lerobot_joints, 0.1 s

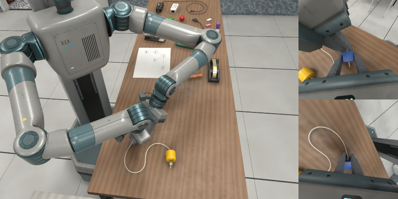R joints 78 14 -86 94 -82 95 -12, 494 17 27, -34 1 -94, -94 -4 34, 21. L joints 72 45 -88 123 81 -54 -12, 491 50 22, 2 -57 -82, -100 -4 0, 44. Torso joints 591. Base. Camera 1039 -200 878, -60 34 -73, 55 83 -6
{"right_j1.pos": 77.8, "right_j2.pos": 13.9, "right_j3.pos": -86.0, "right_j4.pos": 93.9, "right_j5.pos": -82.2, "right_j6.pos": 95.0, "right_j7.pos": -11.8, "right_grip.pos": 16, "left_j1.pos": 72.2, "left_j2.pos": 45.0, "left_j3.pos": -87.9, "left_j4.pos": 122.9, "left_j5.pos": 80.7, "left_j6.pos": -53.7, "left_j7.pos": -12.4, "left_grip.pos": 34, "t1.pos": 590.5, "forward.pos": 0.0, "left.pos": 0.0, "turn_left.pos": 0.0}

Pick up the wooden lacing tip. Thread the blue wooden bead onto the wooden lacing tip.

{"right_j1.pos": 77.9, "right_j2.pos": 13.8, "right_j3.pos": -86.0, "right_j4.pos": 93.7, "right_j5.pos": -82.1, "right_j6.pos": 95.0, "right_j7.pos": -11.8, "right_grip.pos": 45, "left_j1.pos": 72.2, "left_j2.pos": 45.0, "left_j3.pos": -87.9, "left_j4.pos": 122.8, "left_j5.pos": 80.8, "left_j6.pos": -53.7, "left_j7.pos": -12.5, "left_grip.pos": 39, "t1.pos": 590.5, "forward.pos": 0.1, "left.pos": 0.1, "turn_left.pos": 0.0}
